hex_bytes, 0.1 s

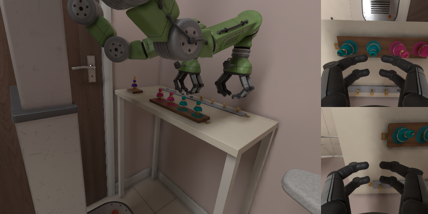R 285 154 620, 0 100 0, -65 0 76, 21, tips 19 -19 131, 18 18 131, -18 19 131, -18 -18 130. L 128 173 713, 0 100 0, -64 0 77, 26, tips 18 20 131, 18 -22 131, -18 -19 131, -18 19 131. Base. Camera 257, 2 32 95, 100 -7 0

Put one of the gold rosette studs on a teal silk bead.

71881F854800800800D528008008008008008008008008008008008007E58A2798800800800A3780080E8008008008008007EC801800814801800800800
